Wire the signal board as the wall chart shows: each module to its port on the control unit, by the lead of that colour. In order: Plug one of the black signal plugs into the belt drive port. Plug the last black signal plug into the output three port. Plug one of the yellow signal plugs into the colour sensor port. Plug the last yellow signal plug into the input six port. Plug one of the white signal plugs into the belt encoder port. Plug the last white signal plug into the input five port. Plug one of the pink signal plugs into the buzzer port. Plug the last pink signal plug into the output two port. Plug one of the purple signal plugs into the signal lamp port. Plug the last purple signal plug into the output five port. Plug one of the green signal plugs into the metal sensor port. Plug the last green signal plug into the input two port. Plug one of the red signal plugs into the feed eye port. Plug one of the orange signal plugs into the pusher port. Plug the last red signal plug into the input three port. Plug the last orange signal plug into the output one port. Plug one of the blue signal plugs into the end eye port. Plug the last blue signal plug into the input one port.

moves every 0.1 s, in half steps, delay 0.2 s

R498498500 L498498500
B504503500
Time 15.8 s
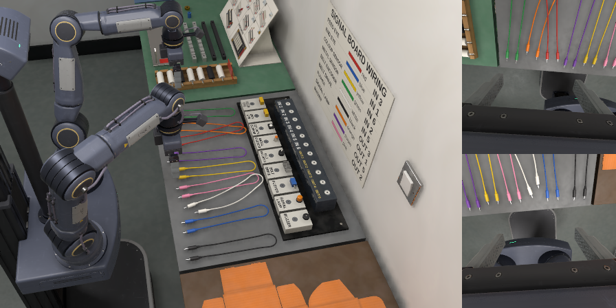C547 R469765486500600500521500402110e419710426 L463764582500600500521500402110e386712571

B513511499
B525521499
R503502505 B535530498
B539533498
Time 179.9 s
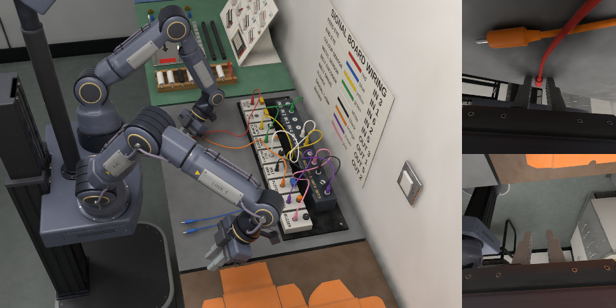C547 R497771407445582488521500402022e463694445 L462829562444571457561500421022e464716587

hold
hold
hold
L498500502
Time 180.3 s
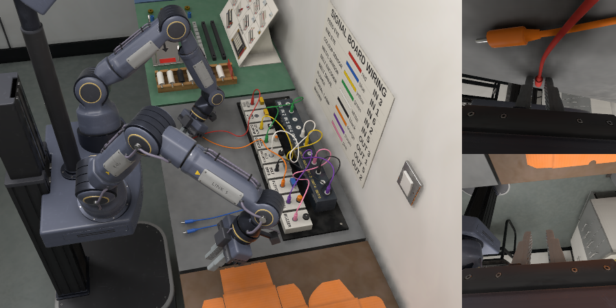C547 R497771407445582488521500402022e463694445 L462829562444571457561500421012e464716587

hold
hold
L509480504501502494500
L523460505505504487500
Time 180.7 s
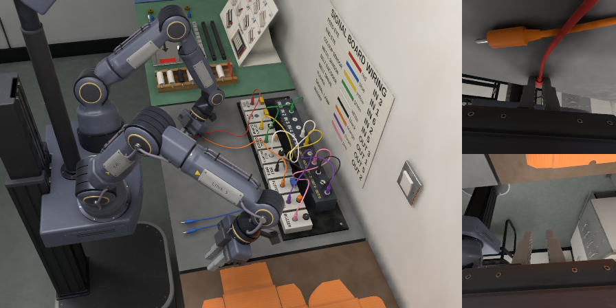C547 R497771407445582488521500402022e463694445 L462829562444571457561500421010e464716587

L543440509509506479500
L561432513510508473500
L576430516511510470500
L584434518511510470500
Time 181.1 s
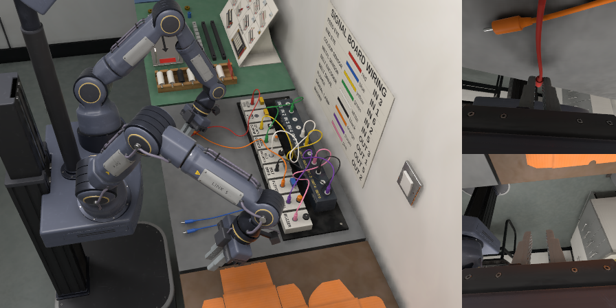C547 R497771407445582488521500402022e463694445 L467822563450577461559497419011e458708585

L591438522513510468500
L593442522513510468500
L596446521511512466500
L596450521511512466500
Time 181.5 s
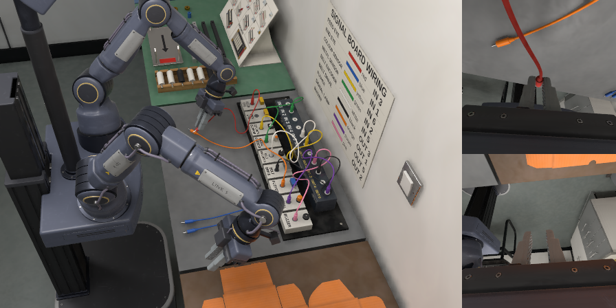C547 R497771407445582488521500402022e463694445 L488806567469591473550491414011e449698581

L596452521513512466500
L593458522511510468500
L598458521511510466500
L597460523511510466500e512508484
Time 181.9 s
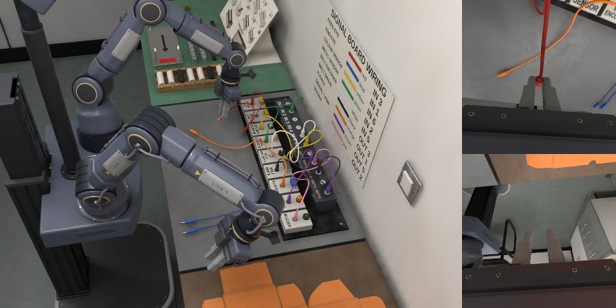C547 R497771407445582488521500402022e463694445 L507797571487598482541489409011e448697580

L598464521511512466500e517512485
L598468521511512466500
L599470523511510466500
L597474525511508466500
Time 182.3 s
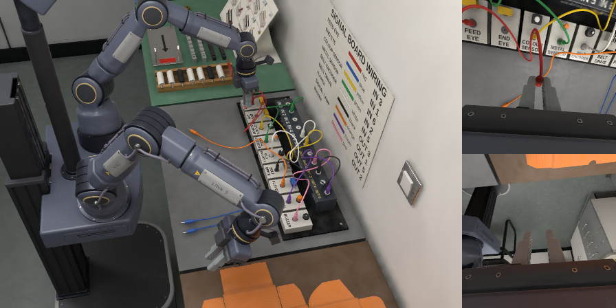C547 R497771407445582488521500402022e463695445 L528788576511599490530488405011e450698577

L599480525511510466500
L599488523511510466500
L597504523512510464500
L593524524514508464500
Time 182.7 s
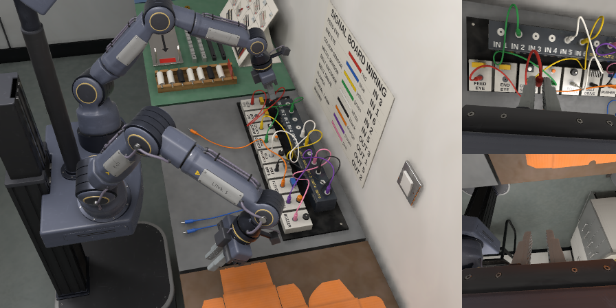C547 R497771407445583488521500402022e463694445 L550783581534594497520490403011e455703577

L568552517511508466500
L543576511511508466500
L513578505510506472500
L496570501507504477500
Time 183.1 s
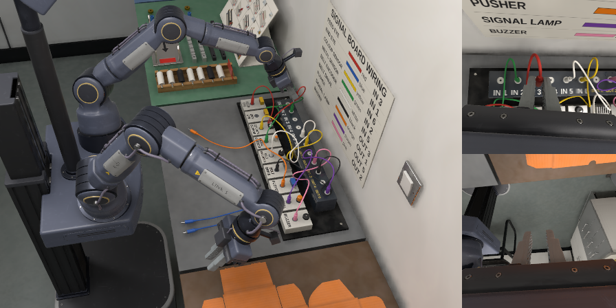C547 R497771407445582488521500402022e463694445 L570788585556583502511495401011e463712578

L490550498505504485500
L492530498504502493500
L496514501501500496500
hold
